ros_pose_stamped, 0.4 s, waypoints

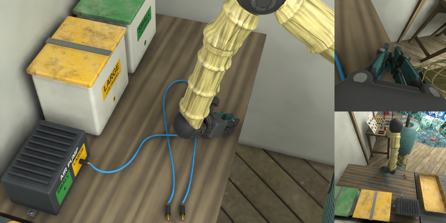R 528 -220 831, -35 -74 -58, -91 42 1, 14. Base. Camera 302 726 1933, 29 -61 -74, -90 -43 0
pose: {position: {x: 0.5283, y: -0.2201, z: 0.8309}, orientation: {x: 0.478, y: -0.748, z: 0.245, w: 0.389}}
gripper: {position: 0.0143}
base: {forward: 0.0000, left: 0.0000, turn_left: 0.000}

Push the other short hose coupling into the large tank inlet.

pose: {position: {x: 0.5529, y: -0.2181, z: 0.8803}, orientation: {x: 0.596, y: -0.673, z: 0.287, w: 0.330}}
gripper: {position: 0.0003}
